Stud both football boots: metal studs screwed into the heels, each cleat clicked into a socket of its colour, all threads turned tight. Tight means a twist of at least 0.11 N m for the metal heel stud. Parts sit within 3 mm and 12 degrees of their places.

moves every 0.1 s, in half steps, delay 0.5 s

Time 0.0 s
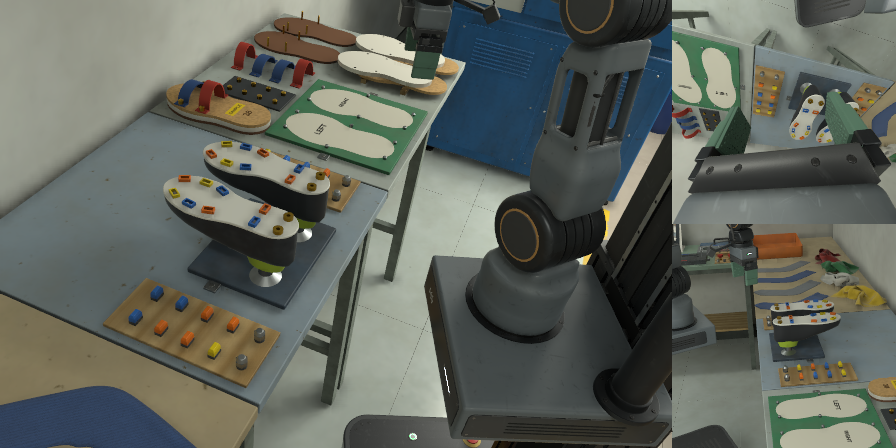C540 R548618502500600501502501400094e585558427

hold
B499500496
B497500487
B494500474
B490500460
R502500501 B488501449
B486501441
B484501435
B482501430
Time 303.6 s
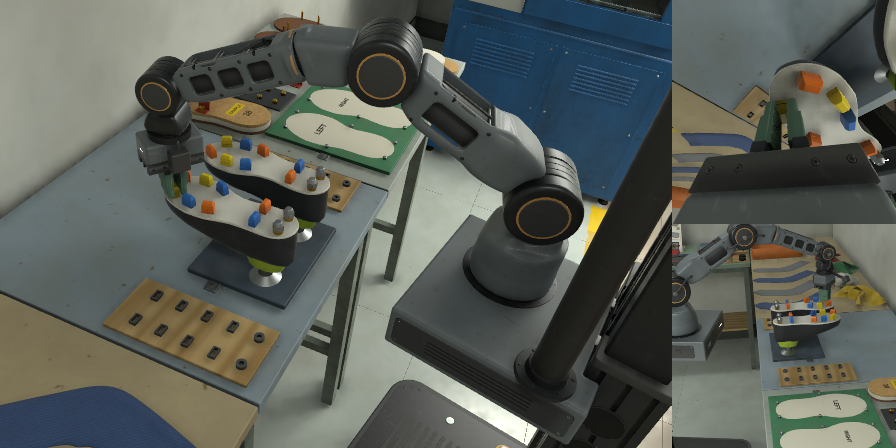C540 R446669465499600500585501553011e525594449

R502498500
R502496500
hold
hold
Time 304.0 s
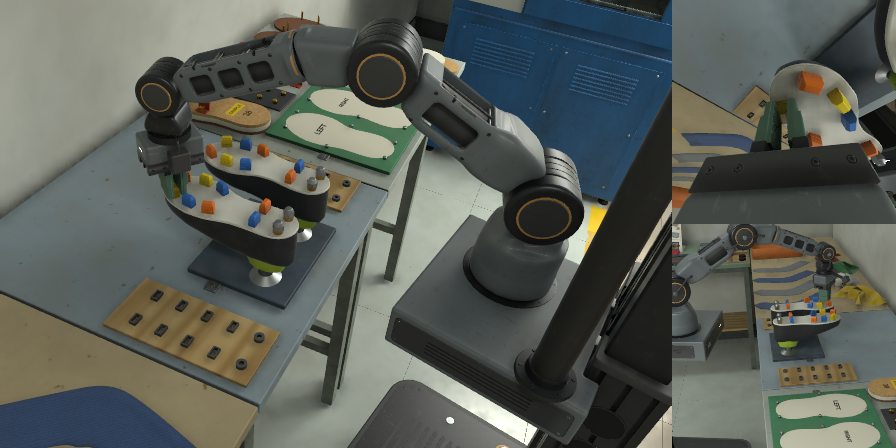C540 R446669465499600500585501553011e525594449

R500500500500500500500
hold
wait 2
R500500500500500500515
hold
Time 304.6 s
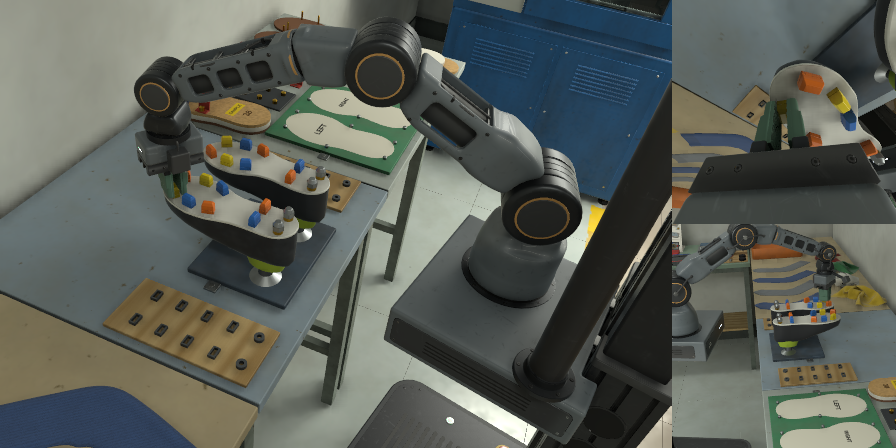C540 R446669465500600500585500553011e525594449

hold
hold
hold
hold
R502494500
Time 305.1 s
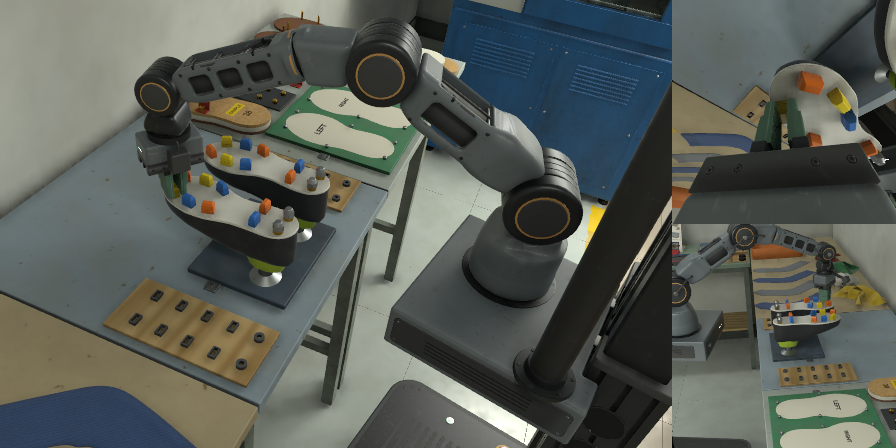C540 R446669465499600500585500553011e525594449

R502480500
R500470500502502500500
R500474500502510500500
R502476500500522498540
R502466501500536500540
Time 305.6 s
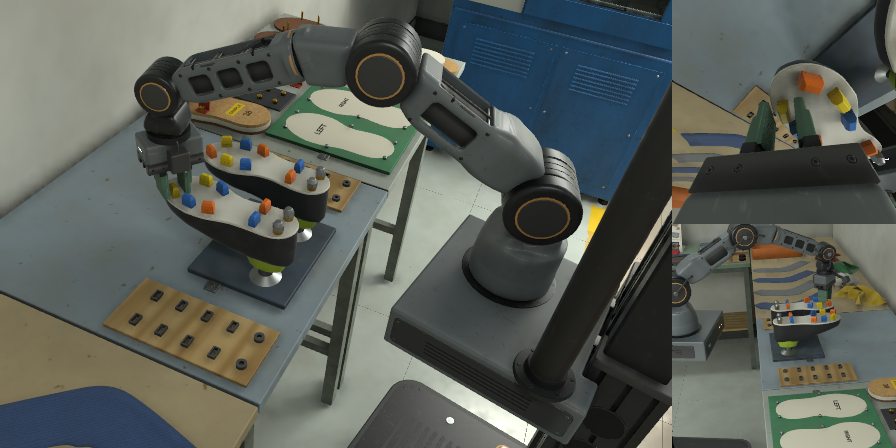C540 R446669465500600500585500553026e525594449

R506454501500550500540
R512444499500562500540
R518438500500572500540
R527436502500582500540
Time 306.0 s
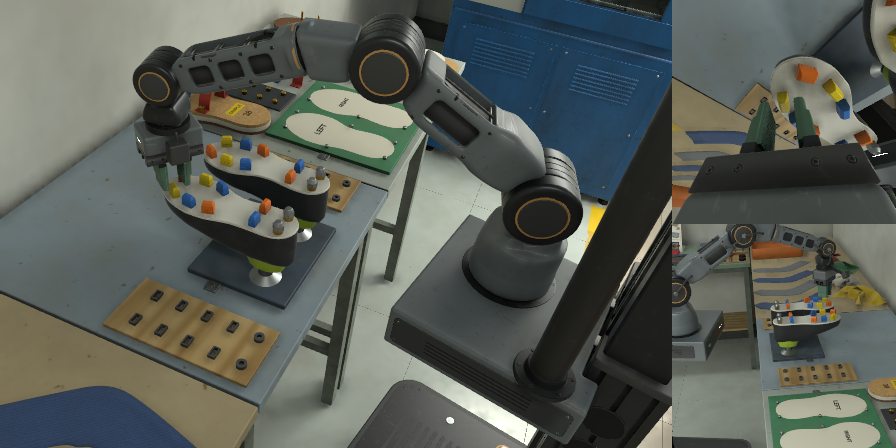C540 R446665465500600501585500552026e526593448

R537438501500588498540
R548440501501592498532
R558444500502596500500
R570452499500598500500
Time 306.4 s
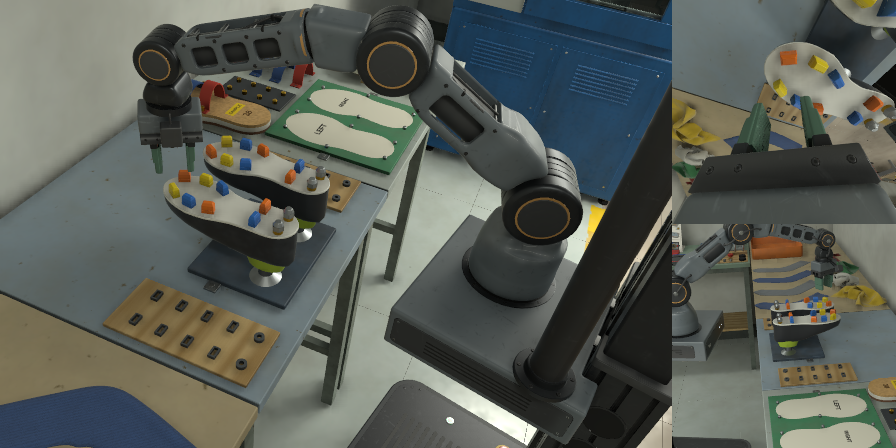C540 R448655465500600500599500516044e529589448

R579460501500598500500
R584468500500592498500
R588474499500586498500
R589482501501580498500
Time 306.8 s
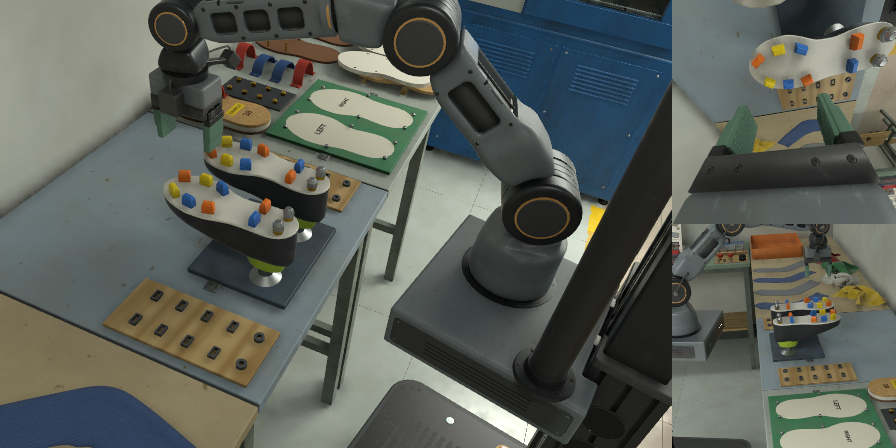C540 R456641465501600500587500451080e537579447

R584488500501572498500
R574494500500560500500
R562496499500548500500
R543498500500532498500
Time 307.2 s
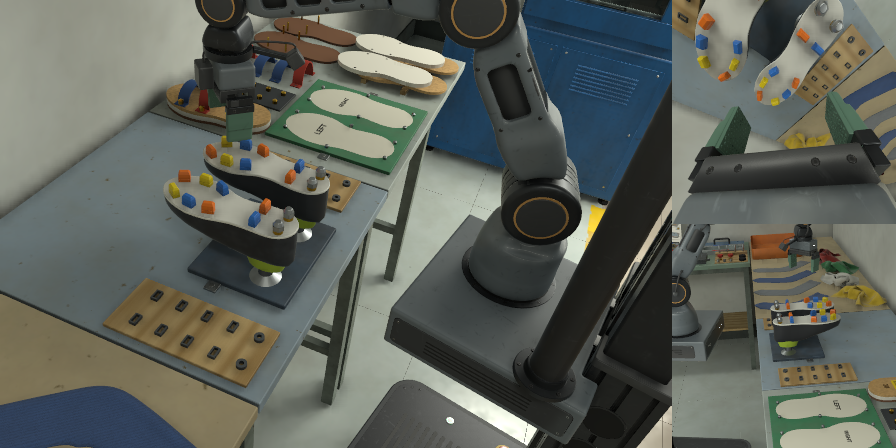C540 R470632464500600500540500408094e554567445

R525500500500518498500
hold
R502500501500502500500
hold
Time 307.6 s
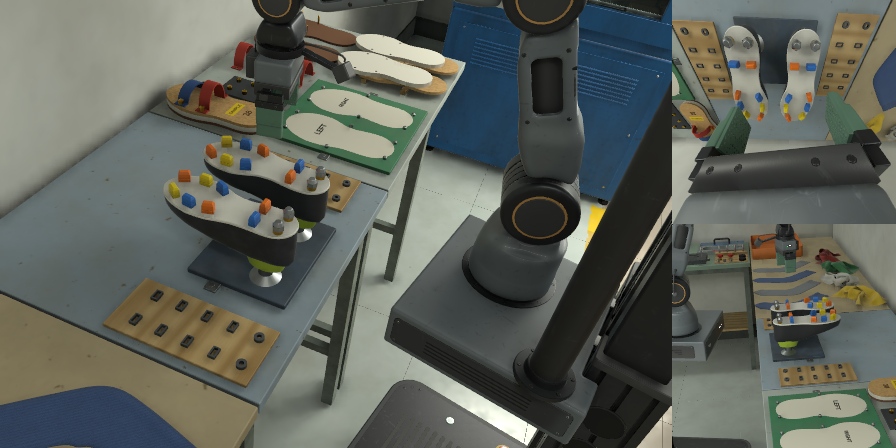C540 R491629464500600500477500403094e571560442

R500500500
hold
hold
hold
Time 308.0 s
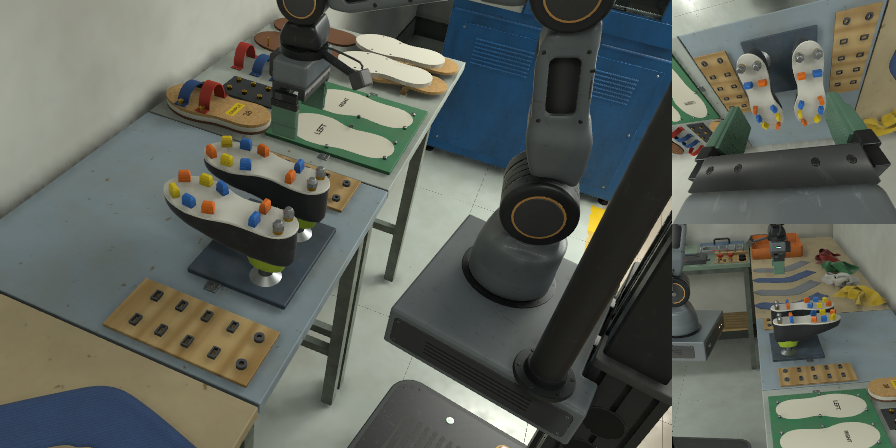C540 R498628464500600499461499408094e576559440

hold
hold
hold
hold
